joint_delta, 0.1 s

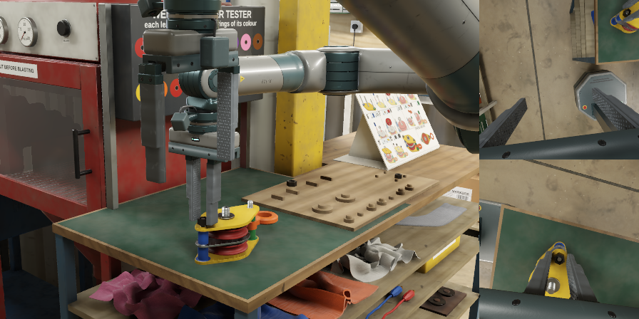R joints 88 -6 -89 72 -93 90 166, 596 167 94, 0 0 -100, 100 4 0, 29. L joints -10 116 23 126 118 -85 42, 409 418 282, 0 0 -100, 0 -100 0, 128. Torso joints 733. Base. Camera -68 985 474, 56 -79 -25, -81 -58 2

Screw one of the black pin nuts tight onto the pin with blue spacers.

R501500498500502499380500 B500500500
